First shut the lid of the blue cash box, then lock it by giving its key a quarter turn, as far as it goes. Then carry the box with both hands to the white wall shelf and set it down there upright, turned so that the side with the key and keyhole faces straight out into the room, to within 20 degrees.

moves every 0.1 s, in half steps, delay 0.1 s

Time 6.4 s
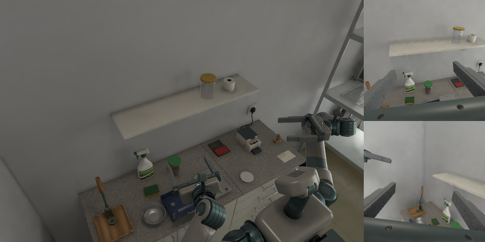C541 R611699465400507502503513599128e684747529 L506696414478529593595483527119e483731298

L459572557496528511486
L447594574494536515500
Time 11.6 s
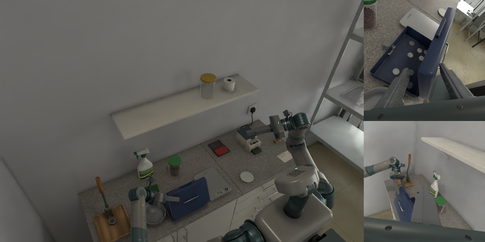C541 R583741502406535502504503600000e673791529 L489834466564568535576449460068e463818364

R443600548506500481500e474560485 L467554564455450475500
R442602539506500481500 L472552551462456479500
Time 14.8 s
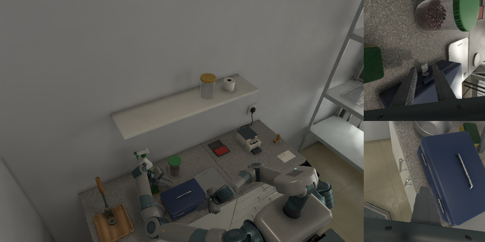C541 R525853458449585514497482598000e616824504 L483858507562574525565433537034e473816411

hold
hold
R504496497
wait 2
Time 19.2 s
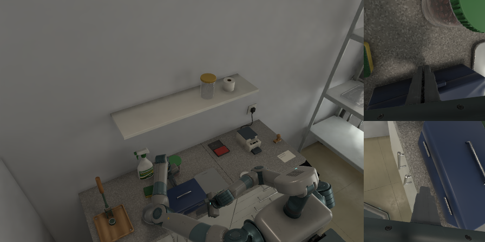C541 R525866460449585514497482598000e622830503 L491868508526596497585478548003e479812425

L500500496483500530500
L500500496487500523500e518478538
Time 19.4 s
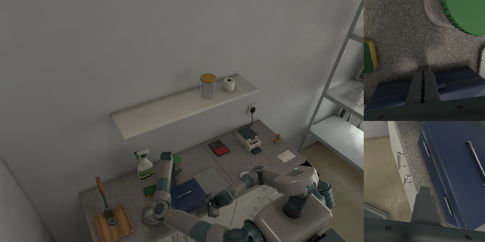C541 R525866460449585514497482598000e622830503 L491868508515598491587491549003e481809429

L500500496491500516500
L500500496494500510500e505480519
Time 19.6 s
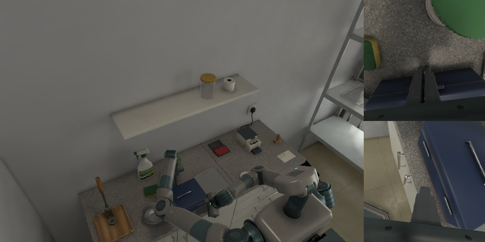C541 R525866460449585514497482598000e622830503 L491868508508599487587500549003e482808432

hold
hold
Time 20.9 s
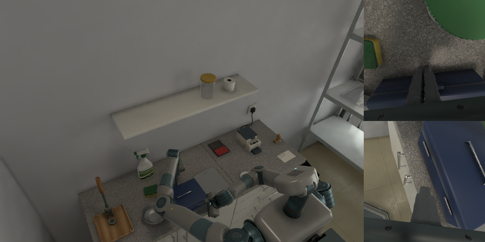C541 R525866460449585514497482598000e622830503 L491868508504599485587504549003e482806433

hold
hold
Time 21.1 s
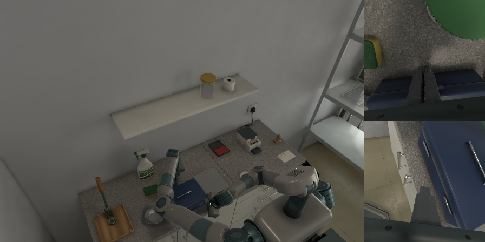C541 R525866460449585514497482598000e622830503 L491868508505599485587503549003e482806433

hold
L501498498499500502515
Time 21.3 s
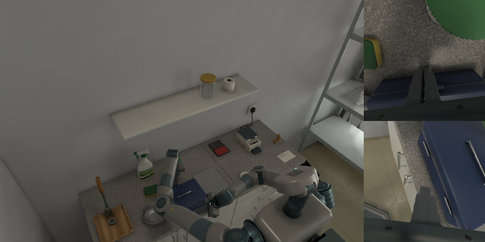C541 R525866460449585514497482598000e622830503 L491868508505599485587503549003e482806433

hold
hold
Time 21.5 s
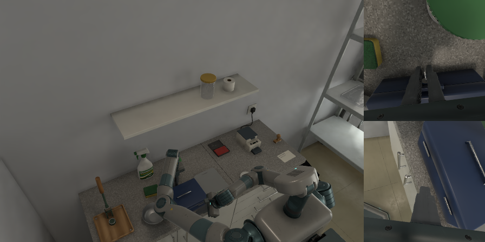C541 R525866460449585514497482598000e622830503 L490869508505599485587503549018e482806433

hold
L504494500
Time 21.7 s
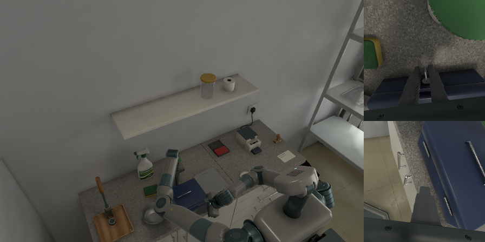C541 R525866460449585514497482598000e622830503 L490869508504599485587504549018e482806433

R503500499 L504488500499500502500
R502500501 L502478501498500503500e499476513
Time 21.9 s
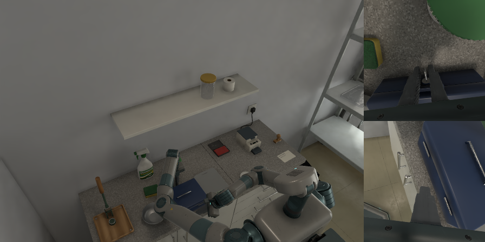C541 R525866460449585514497482598000e622830503 L491868508504599485587504549018e482805433

R502502501 L501462503e494460515
R501502503 L497452505501504498500e485446510
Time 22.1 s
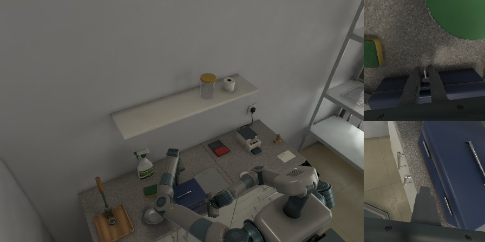C541 R525866460449585514497482598000e622830503 L491867508503599484587505549018e482805434

L493454505510524490500e473452492
R499502502 L487466502520546481500
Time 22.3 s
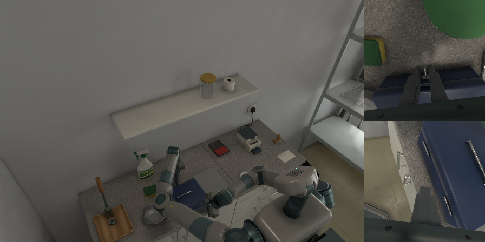C541 R524866460449585514497482598000e622830503 L490863509503599485588504548018e480800434

R499504502 L485482498529568473500
R499504502 L484494496535580467482
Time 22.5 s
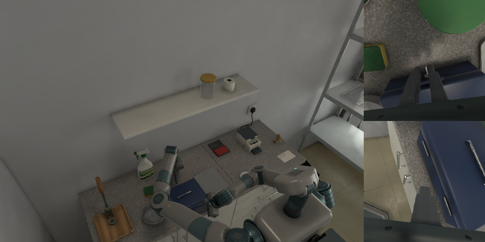C541 R524867461449585514497482598000e622830503 L489860509507599490594497535018e477797432

R499506502 L485500494538586464500
R500506504 L486502492538586464500
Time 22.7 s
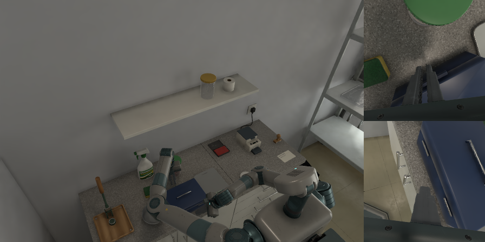C541 R524867461449585514497482598000e622830503 L487860509515599497598485511000e474797427

R500506504 L486500492540588465500
R501506507 L487500490538588464500
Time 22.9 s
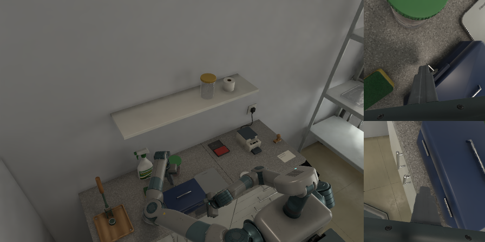C541 R524868461449585514497482598000e622831503 L486860508526597503596475485000e471799422

R499506506 L487500490540588465500
R499506506 L486498488538588464500
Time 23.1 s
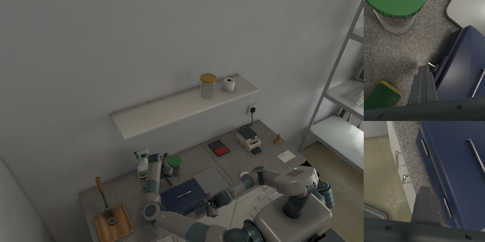C541 R524868462449585514497482598000e623831503 L485860508536593505585469458000e470800419

R500504504 L487500486538588464500
R501504503 L489502482537584466500
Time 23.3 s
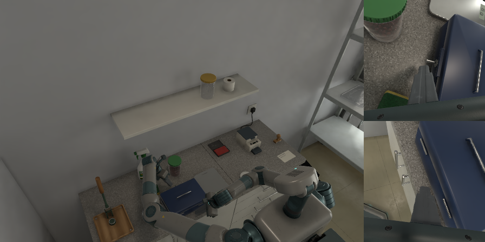C541 R523869462449585514497482598000e623831503 L483861507547588505568467435000e470801420

R501504503 L496514479532568472500
L502528476522548480500
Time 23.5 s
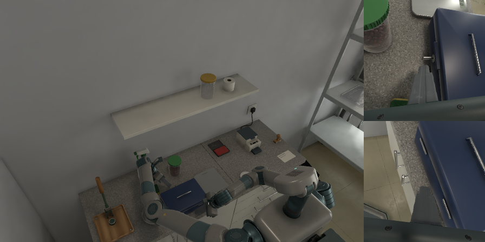C541 R523870463449585514497482598000e623831503 L482861506557582501547469418000e472801423

R502502501 L506538476513528489500
R502502501 L510538478
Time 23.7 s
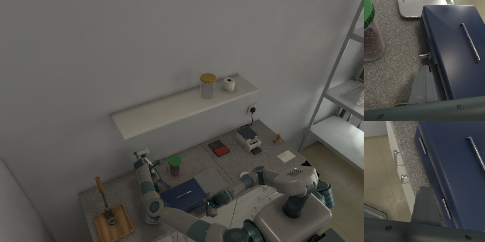C541 R523870463449585514497482598000e623831503 L482865503562578498533472410000e475802426

R501502503 L509530484
L509520489
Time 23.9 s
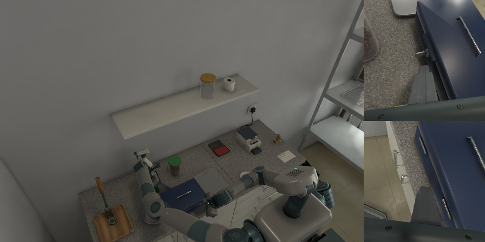C541 R523870463449585514497482598000e624831503 L482867502563578498531473409000e475803426

R502500501
hold
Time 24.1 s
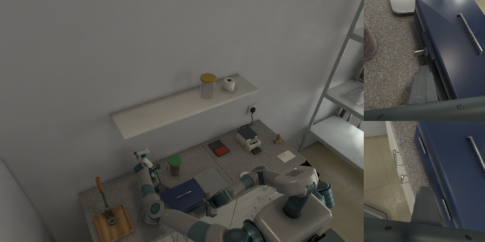C541 R523871463449585514497482598000e624831503 L483869501562578498531473409000e475805425

hold
hold
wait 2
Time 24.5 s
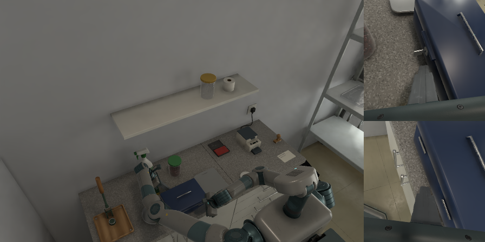C541 R523871463449585514497482598000e624831503 L483869501562578498531473409000e475805425

L504496497
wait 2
R500498500 L505496496
R497498505 L508498490
R493498512 L511498484
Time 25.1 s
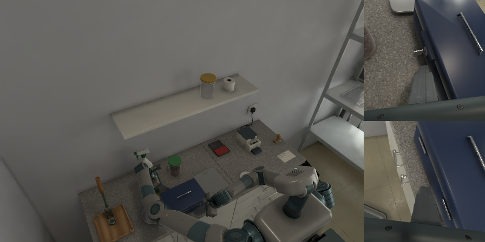C541 R523871463449585514497482598000e624831503 L483869501562578498531473409000e475805425

R489498516 L516498479
R485498519 L520496477
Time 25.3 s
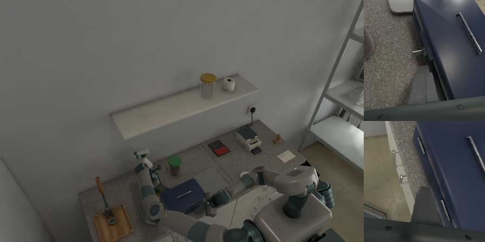C541 R522871464449585514497482598000e624831503 L484869500562578498531473409000e474806423

R483496518 L523496479
R482494520 L527494476
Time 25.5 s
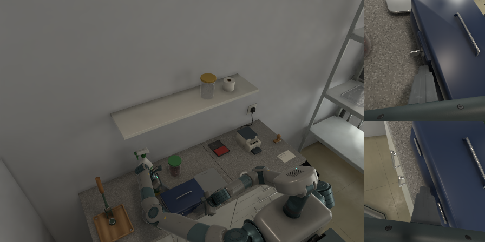C541 R521871465449585514497482598000e623830503 L484869499562579498531474409000e473807420

R481486522503500502500 L529486477497500496500
R482472524505498503500 L528474479496500495500
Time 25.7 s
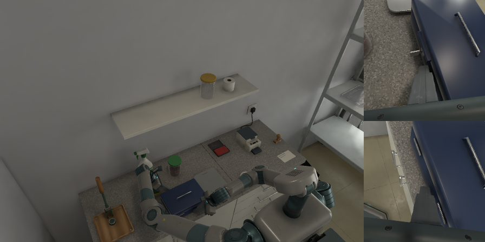C541 R521871465450586512495484599000e623830504 L484869498560580501533476409000e471807416

R483450527507496504500 L526456478494498494500
R485424531509494505500 L526436478493496492500
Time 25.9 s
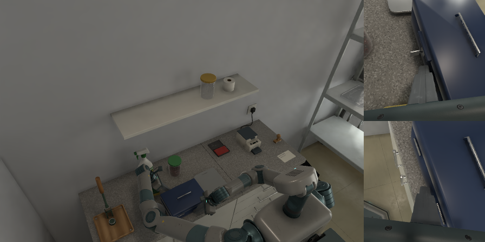C541 R521870465452587510493484599000e622828505 L484867498559580502535477409000e469807414

R490404534513488505500 L526418471493488492500
R495396538517478503500 L522410464492478489500
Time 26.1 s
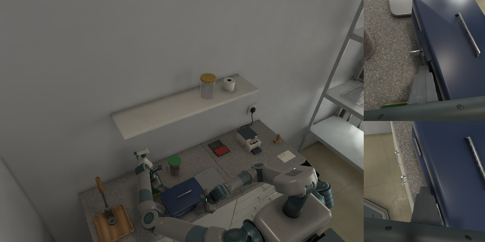C541 R521866465452587509491484598000e622826506 L483863497559581503537477410000e468806413

R500416546524464502500 L520430452491464488500
R505444553528450499500 L519458442490452485500
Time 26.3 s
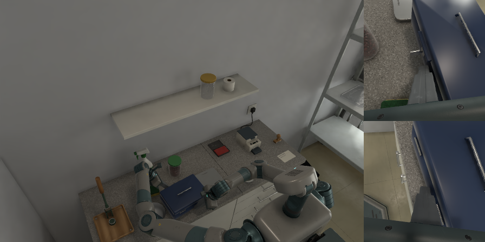C541 R523857467453588508481482597000e621817511 L482854496558581508545477414000e463803405

R506470558531442501500 L524486433491444483500
R503482561535438503500 L529494431492440482500
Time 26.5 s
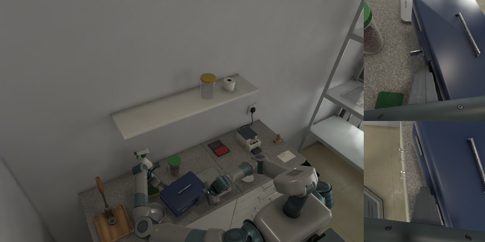C541 R525854469455589506470478593000e622814513 L481851493557581514554476419000e461803400

R496484560535434508500 L535498433493440480500
R491484557535432511500 L543498435495440481500
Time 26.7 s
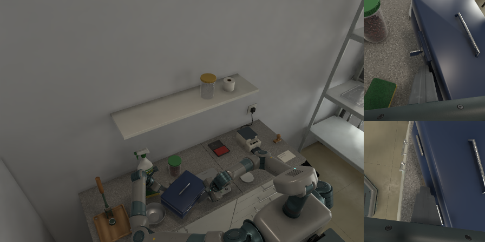C541 R528854474456590504449471581000e628807519 L480851486554580527571474434000e457804381

R484484553533432514500 L550498439496440479500
R479484550532432516500 L555496442497440480500
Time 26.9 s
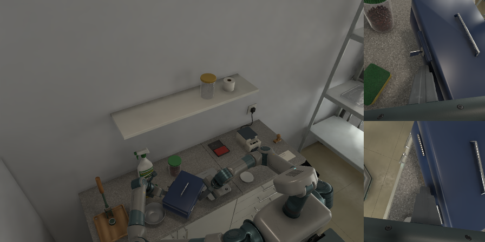C541 R529854478456590503438467571000e630804521 L479851482551579534579473445000e457804375

R472484546530430519500 L561496445500440479500
R468484542529428523500 L565494449502440480500
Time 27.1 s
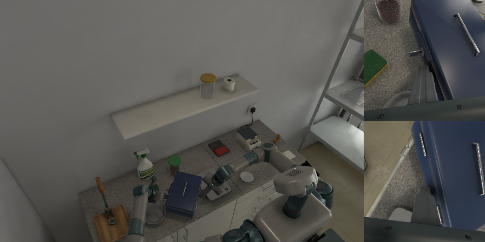C541 R530854483454589501423460550000e635798525 L481852476543578545589471465000e456801357

R463484534527426526500 L571496455504438481500
R458484529526426528500 L574494461505438482500
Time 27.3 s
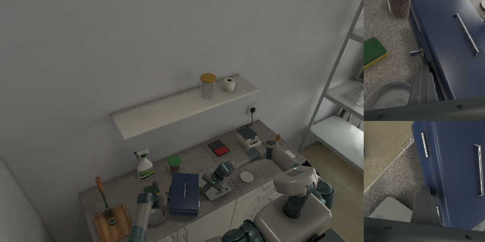C541 R529854488452587499417454531000e639795527 L483852471536577552593469483000e456798348

R455484523522426531500 L579494466508440482500e515498437
R452490517519426531500 L579496473510442483500e519524453
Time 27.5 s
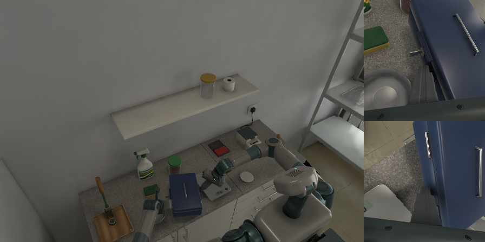C541 R528854491449586496415450515000e641794527 L485852467528577557595468497000e456796344

R451512505515434531500 L576514483510450483500e524552470
R455538495509444528500 L566538493511460485500e526568487
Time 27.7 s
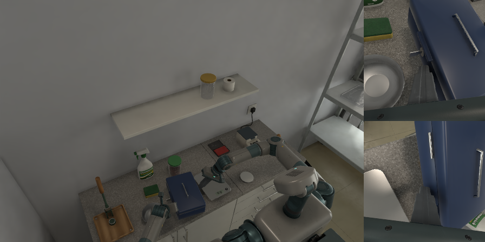C541 R526854495446584490416445494000e643792528 L488853463519576562593466514000e457795338

R460556485505460524500 L554556505510472487500
R467562477501470519500 L543562513510482490500
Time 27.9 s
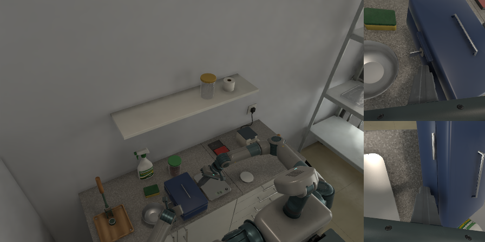C541 R524857498443581485422441479000e644792528 L492856460511575565589464527000e459799336

R473552471498480515500 L537552516510490490500
R477540467496484511500 L533540519
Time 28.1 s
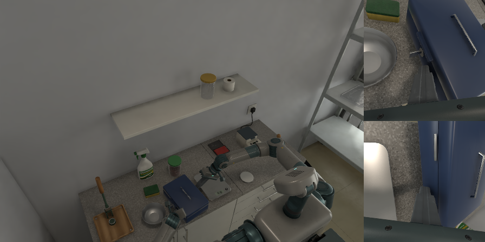C541 R522863500442580482426440471000e644796528 L494862459507575566587463533000e461804335

R481526464 L529526521
R482518462 L524516523
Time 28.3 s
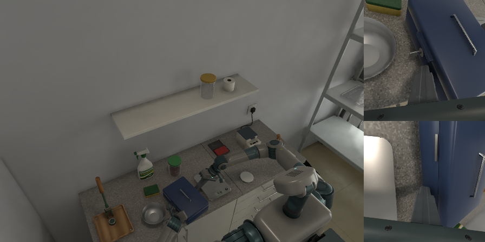C541 R521867500442579481428439468000e644799527 L495867459505575566585462536000e463807334

R483510461e483518490 L523508524
R485504462 L522504522
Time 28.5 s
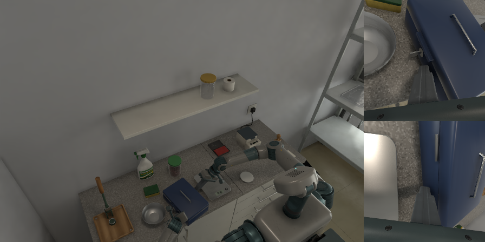C541 R521870501442579481428439467000e643800526 L495869459506574566585462536000e464809334

R491502472 L516500511
R496500482 L510500503
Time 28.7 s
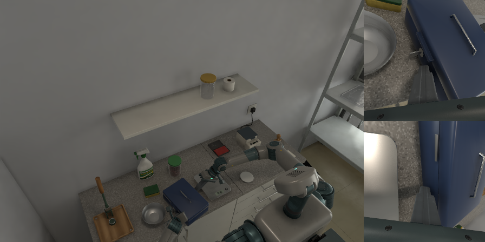C541 R521870501441579481429438467000e643800526 L495869459506574567585461536000e464809334

R507500492 L500500491
R512500502495496504500 L494500483505502498500
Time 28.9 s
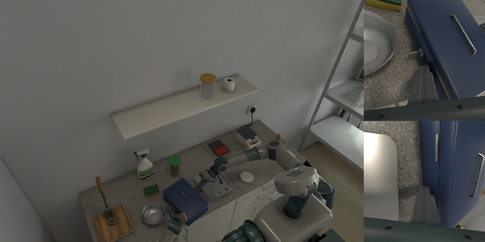C541 R521870500440577479430437467000e644800526 L495870459507573568585460534000e464808332

R515500506 L492500482
hold
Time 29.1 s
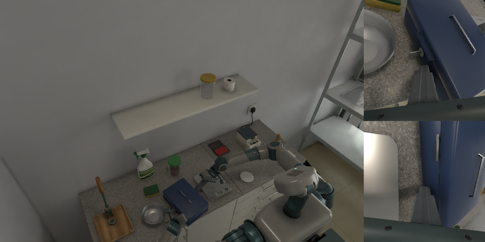C541 R521870500440577477431436467000e645801526 L495870458508572569585459534000e464807331

hold
hold
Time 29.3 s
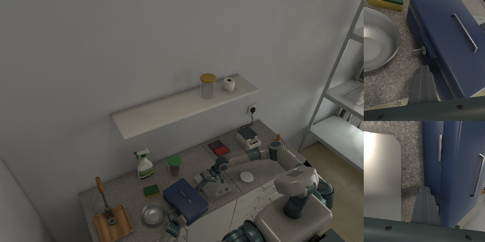C541 R523870501440576477431435467000e646801526 L494870456508572569585459533000e464805330

R503498499
hold
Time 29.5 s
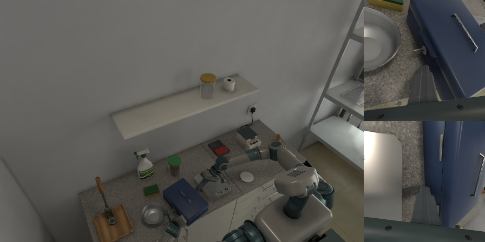C541 R523870501440576477431435467000e646801526 L494870456508572569585459533000e464805330

hold
hold
R503498499 L502498501
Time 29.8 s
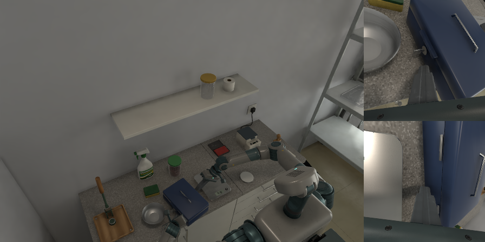C541 R523870501440576477431435467000e646801526 L494870456508572569585459533000e464805330

hold
hold
hold
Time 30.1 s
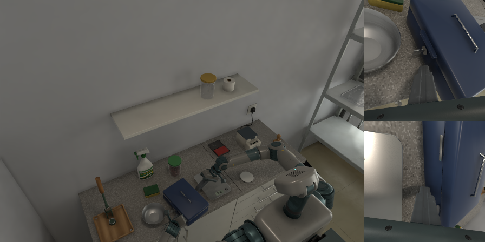C541 R523870501440576477431435467000e646801526 L494870456508572569585459533000e464805330

hold
R506484501498504499500 L500484496500504500500
R509468505494508499500 L498466495500508500500
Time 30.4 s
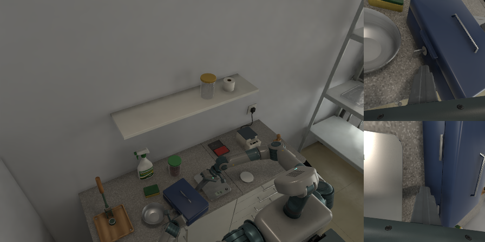C541 R523870501440576477431435467000e646801526 L494870457508572569585459533000e464805330

R512442511489516499500 L493442492502516501500
R516422511486522497500 L491422491503524504500
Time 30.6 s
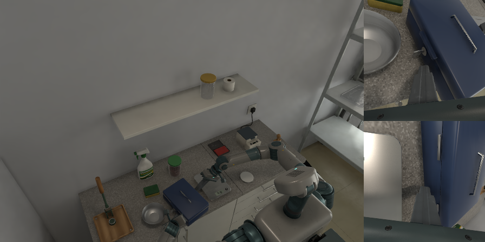C541 R523869502439576477430435469000e647800527 L493868456509572569585459532000e463803330

R520404505480534495500 L487406499504534505500
R524398493473542494500 L483398514506544506500
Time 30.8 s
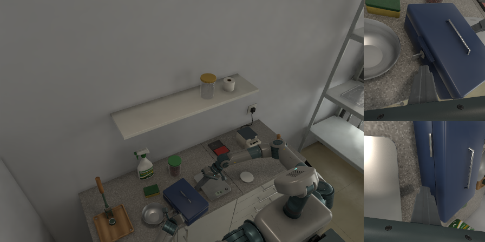C541 R524863503439576478428435476000e649797528 L492863456513571569587459527000e461797329

R523420463467552493500e527488506 L483418548506552506500
R519454428463558493500e512522495 L484448583508558507500
